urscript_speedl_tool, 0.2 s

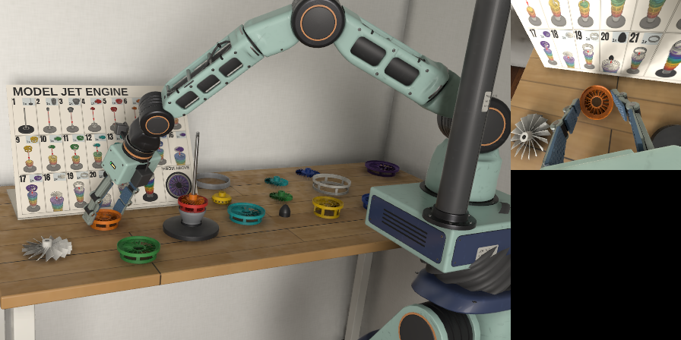R -275 504 1231, -40 86 31, 62 0 79, 70. Base. Camera 1300, 3 30 95, 100 -10 0

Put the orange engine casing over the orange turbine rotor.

speedl(in_tool([0.013, 0.000, -0.028, 0.00, 0.00, 0.00]), a=5)
rq_move(143)
set_base([0.000, 0.000, 0.00])
